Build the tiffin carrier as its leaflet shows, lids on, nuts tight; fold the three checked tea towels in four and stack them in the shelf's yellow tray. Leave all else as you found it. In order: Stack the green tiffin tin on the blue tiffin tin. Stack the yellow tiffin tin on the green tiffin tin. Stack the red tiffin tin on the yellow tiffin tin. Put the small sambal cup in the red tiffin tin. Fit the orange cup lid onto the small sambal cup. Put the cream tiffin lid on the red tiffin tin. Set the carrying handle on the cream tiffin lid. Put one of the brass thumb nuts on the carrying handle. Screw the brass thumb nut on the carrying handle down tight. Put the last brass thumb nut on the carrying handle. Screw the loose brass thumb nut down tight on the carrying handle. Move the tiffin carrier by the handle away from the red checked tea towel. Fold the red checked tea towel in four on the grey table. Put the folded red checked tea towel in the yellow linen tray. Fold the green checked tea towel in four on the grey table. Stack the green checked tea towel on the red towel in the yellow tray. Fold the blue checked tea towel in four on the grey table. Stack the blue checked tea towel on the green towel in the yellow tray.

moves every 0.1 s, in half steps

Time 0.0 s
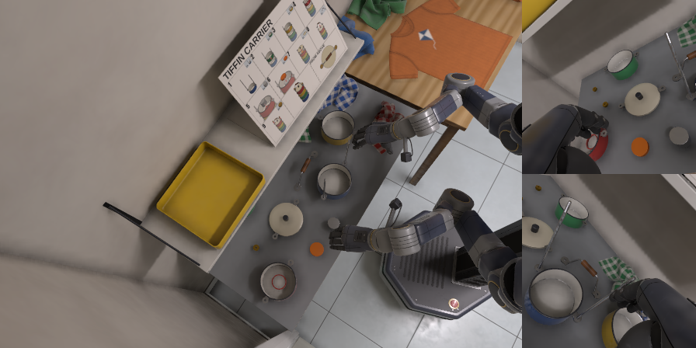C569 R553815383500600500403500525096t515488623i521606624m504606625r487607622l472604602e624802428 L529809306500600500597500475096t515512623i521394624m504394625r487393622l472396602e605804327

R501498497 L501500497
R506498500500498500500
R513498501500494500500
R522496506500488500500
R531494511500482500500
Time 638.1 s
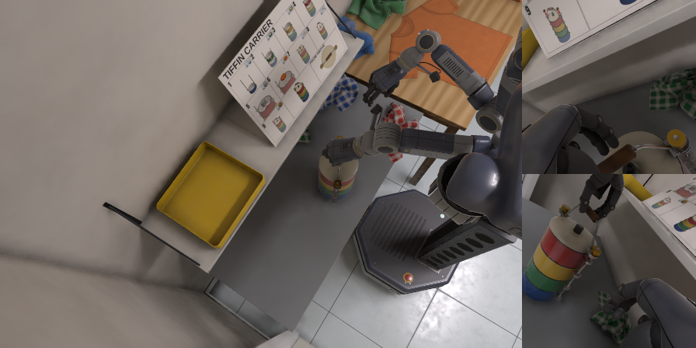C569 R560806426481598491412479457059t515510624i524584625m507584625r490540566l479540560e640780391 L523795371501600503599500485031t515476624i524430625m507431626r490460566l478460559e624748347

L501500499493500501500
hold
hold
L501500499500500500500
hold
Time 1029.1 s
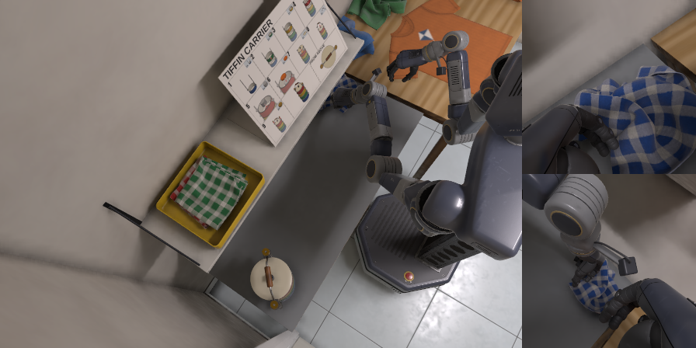C569 R586830461484598493403486520030t515525625i524569626m507569625r490540566l478539560e630827401 L536862455503600505588500452029t515475625i523432626m506432625r490460566l478461560e558806360

L498524501
L499520498
L499516496501500502500
L501510497
L502506496
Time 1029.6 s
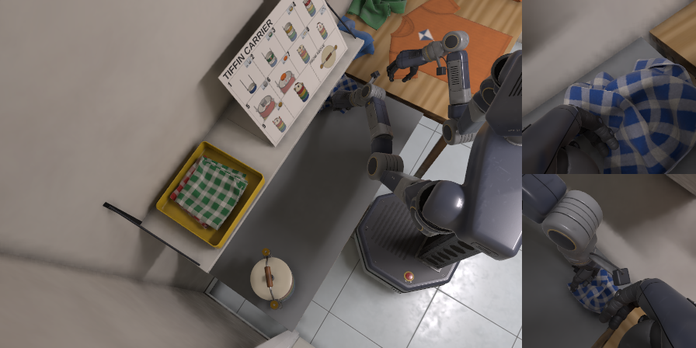C569 R586830460484598493403486520030t515525625i524569626m507569625r490540566l478539560e630827401 L535867456502600505588500452028t515475625i523432625m506432625r490460566l478461560e559805362

hold
Lt500500499
Li501500500
Lt500496500i501502500m500503500
Li500505500m500505500
Lt500496500m500505500
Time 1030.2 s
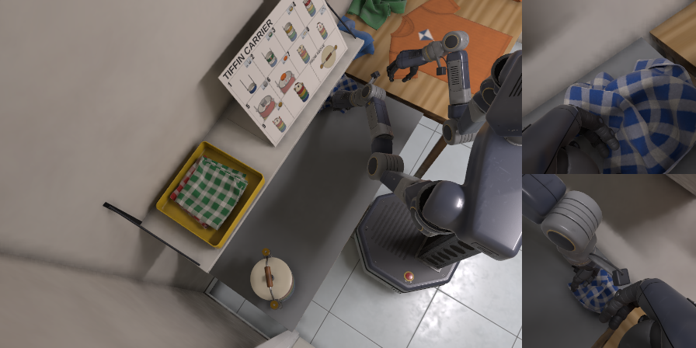C569 R586830460484598493403486520030t515525625i524569626m507569625r490540566l478539560e630827401 L535867456502600505588501453026t515473624i524433625m506433625r490460566l478461560e559805362

L502506496t500495500i500505500m500505500
Lt500495500i500505500m500505500
Li500505500m500505500
Lt500495500i500505500m500505500
Lt500495500i500505500m500505500
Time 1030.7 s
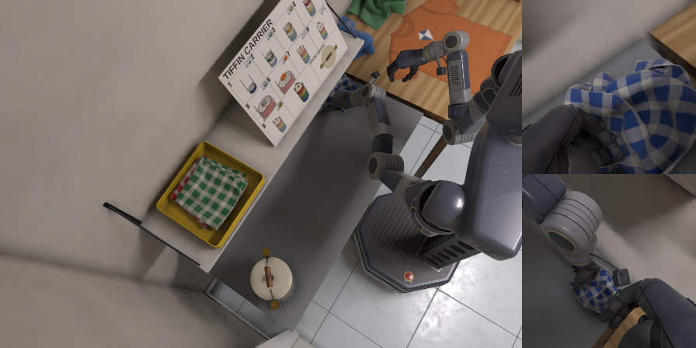C569 R586830460484598493403486520030t515525625i524569626m507569625r490540566l478539560e630827401 L535867456502600505588501453011t515467625i524441625m506442625r490460566l478461560e559805362

Lt500495500i500505500m500505500
Lt500494500i500505500m500505500
Lt500494500i500505500m500505500
Lt500494500i500505500m500505500
L501506494t500494499i500506499m500506499
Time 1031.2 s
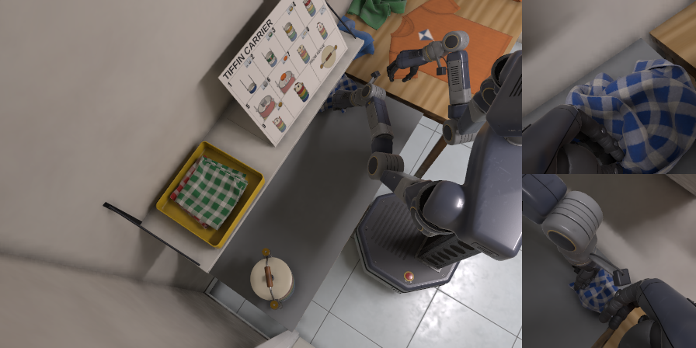C569 R586830460484598493403486520030t515525625i524569626m507569625r490540566l478539560e630827401 L535867456502600505588501453000t514462626i524447626m506447626r490460566l478461560e559804362

Lt501494498i499504499m500503499
Lt502484495i498507497m499507496r500500498l501500499
Lt503476491i496510496m499511494r500500497l501500497
Lt503472489i496512495m498513493
Lr500500497l501500497
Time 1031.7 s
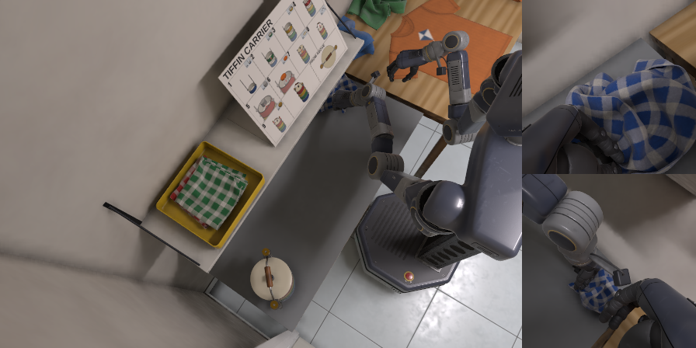C569 R586830460484598493403486520030t515525625i524569626m507569625r490540566l478539560e630827401 L536867456502600505588501452000t513461625i524450626m504448626r490460563l479461557e559804362

Lr500500497l501500497
Lm503512494r500500497
Lr500500497l500500498
Lr500500497l500500498
L501508494l500500498
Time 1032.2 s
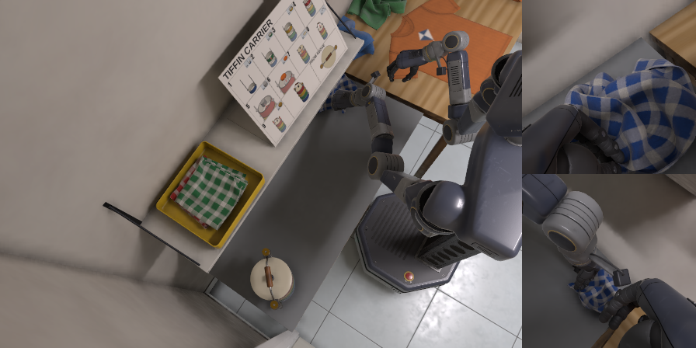C569 R586830460484598493403486520030t515525625i524569626m507569625r490540566l478539560e630827401 L535867456502600505588501453000t514460625i524450626m506448626r491461559l479461553e559804362

Lr500499498l500499498
hold
hold
Lr499499499l500499499
hold
Lr499499499l500499499
Lr500498499
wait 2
L502500492501502497500
L501490487501504497500
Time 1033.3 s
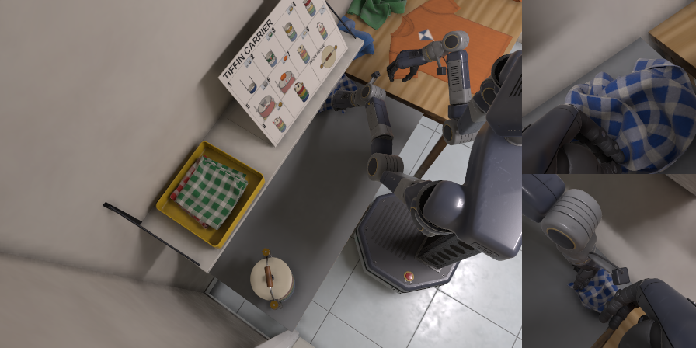C569 R586830461484598493403486520030t515525625i524569626m507569625r490540566l478539560e630827401 L536867455503600505588500452000t514460625i524450626m506448626r490457556l478459551e559805361

L502478484502506499500
L502466482504506499500
L505464478504508499500e483520468
L503466472504512499500
L505468463504514499500
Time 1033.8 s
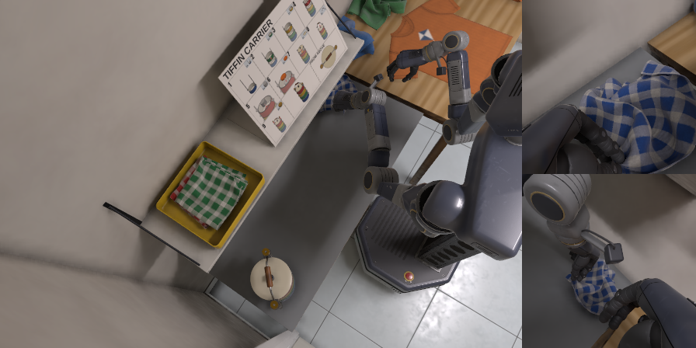C569 R586830460484598493403486520030t515525625i524569626m507569625r490540566l478539560e630827401 L536858450504600508583501444000t514460625i524450626m506448626r490457556l478459551e555811352

L507470457506514501500
L510472453506514501500
L510472450506516501500
L507472450506516501500
L507472450506514501500
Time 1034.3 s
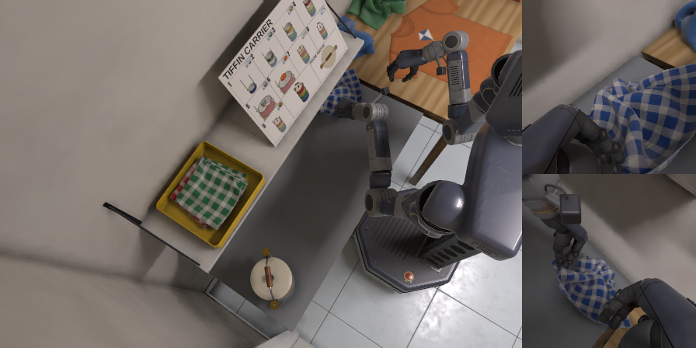C569 R586830460484598493403486520030t515525625i524569626m507569625r490540566l478539560e630827401 L538851437504599513574506433000t514460625i524450626m506448626r490457556l478459551e556820337

L506472448504512502500
L505472449505512504500
L502472448504512502500
L502472448504510502500
L501474447504508502500
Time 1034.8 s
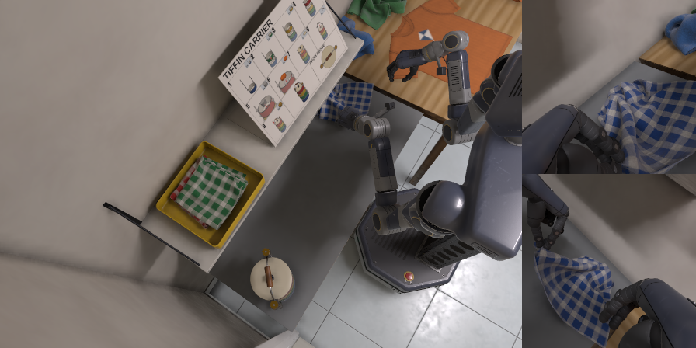C569 R585830460484598493403486520030t515525625i524569626m507569625r490540566l478539560e630827401 L539843424503598517567511426000t514460625i524450626m506448626r490457556l478459551e562825323

L500474445503508501500
L500472445501508502500
L500472445502506503500
L499472448502506503500
L498474446501508502500
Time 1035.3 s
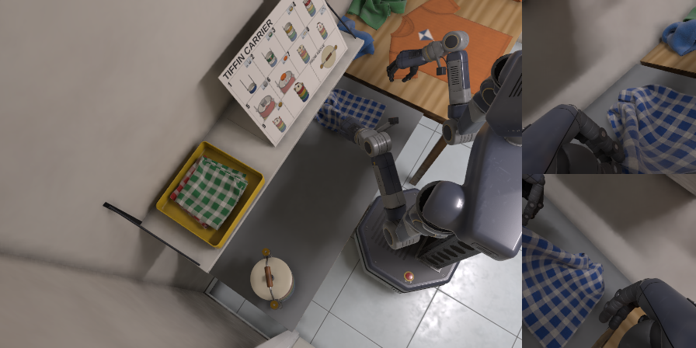C569 R585830460484598493403486520030t515525625i524569626m507569625r490540566l478539560e630827401 L538835409502598519561514422000t514460625i524450626m506448626r490457556l478459551e570827313

L500474445503508501500
L500472445503506501500
L499472448502506503500
L499474451502506503500
L500480460501506502500
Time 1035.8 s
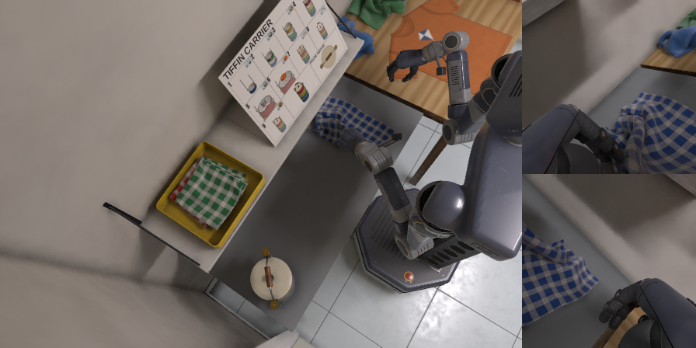C569 R585830460484598493403486520030t515525625i524569626m507569625r490540566l478539560e630827401 L538828395502598522556517419000t514460625i524450626m506448626r490457556l478459551e579827306

L500486471
L501492483500502500500
hold
hold
hold
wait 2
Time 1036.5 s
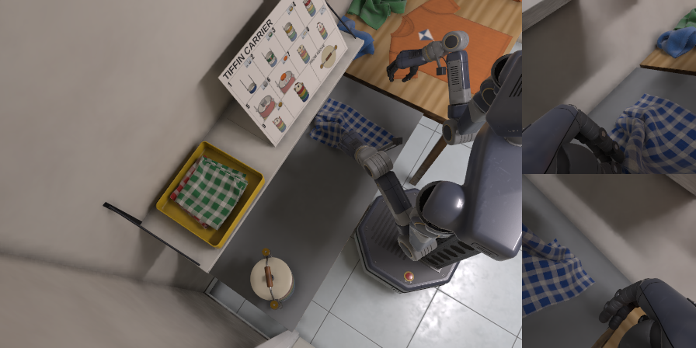C569 R585830460484598493403486520030t515525625i524569626m507569625r490540566l478539560e630827401 L538827393502598522555517418000t514460625i524450626m506448626r490457556l478459551e581827305

R501494497
R501488497e500488500 L501500497e508488494
R502482499e501480497 Le516478492
R502478499e501476497 Le519472490
R501474497e502474499 Le519470490
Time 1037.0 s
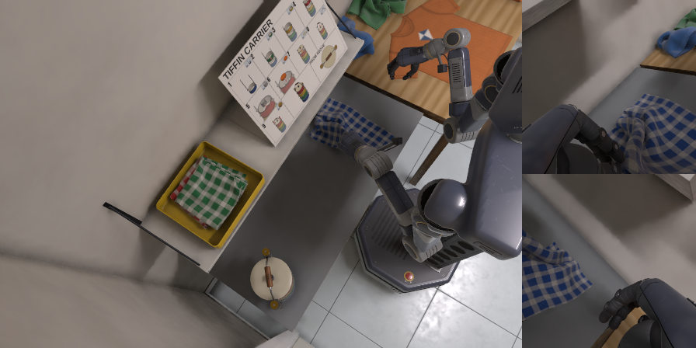C569 R585826460484598493403486520030t515525625i524569626m507569625r490540566l478539560e630824401 L538827392502598522555517418000t514460625i524450626m506448626r490457556l478459551e584823303

R501470497e502468499 Le520466487
R502466499e500464500 Le522460486
R502462499e500462500 Le523456487
R501458497e500460500 Le521454488
R501456497e500460500 Le519454490
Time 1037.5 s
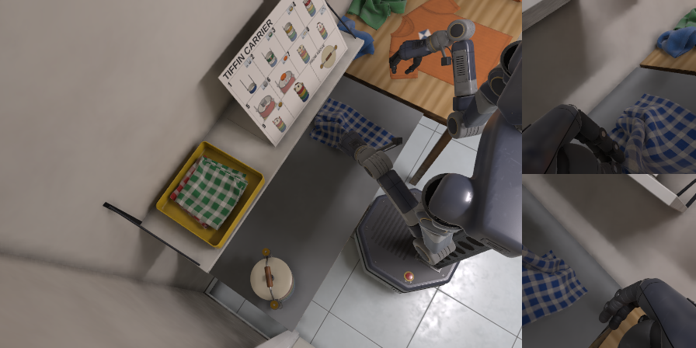C569 R585815460484598493403486520030t515525625i524569626m507569625r490540566l478539560e630814401 L538827392502598522555517418000t514460625i524450626m506448626r490457556l478459551e590812300

R502458499e498460501 Le518454491
R502458499e498460501 Le516456492
R501458497e500460500 Le513456491
R501460497e502460499 Le510456493
R501464497e501462497 Le510458493
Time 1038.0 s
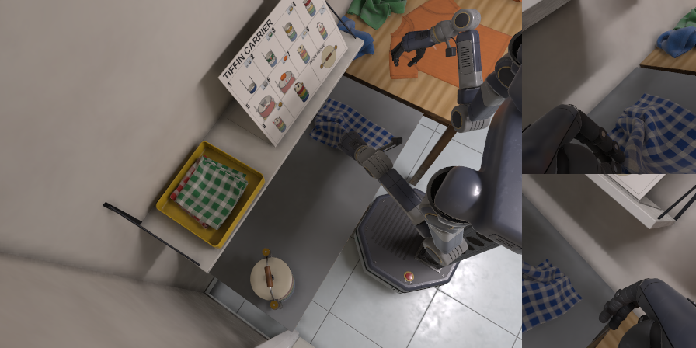C569 R585804460484598493403486520030t515525625i524569626m507569625r490540566l478539560e630803401 L538827392502598522555517418000t514460625i524450626m506448626r490457556l478459551e594800298

R502468499e501466497 Le508464497
R502472499e500472500 Le505470497
R502476499e500478500 L502498499e503476498
R501482497e500484500 Le502482499
R501486497e500488500
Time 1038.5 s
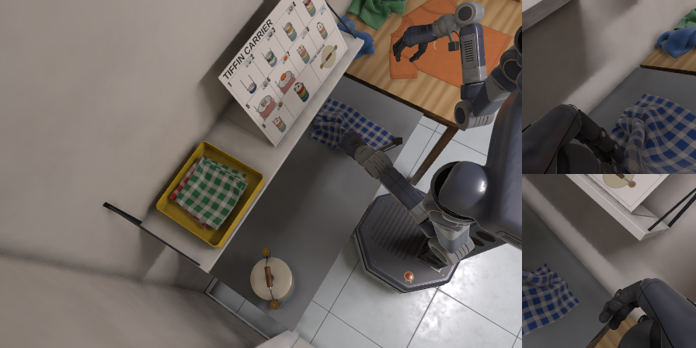C569 R585798460484598493403486520030t515525625i524569626m507569625r490540566l478539560e630795401 L538827392502598522555517418000t514460625i524450626m506448626r490457556l478459551e595792297

hold
hold
hold
hold
R497506495500504500500
R492516491499510498500
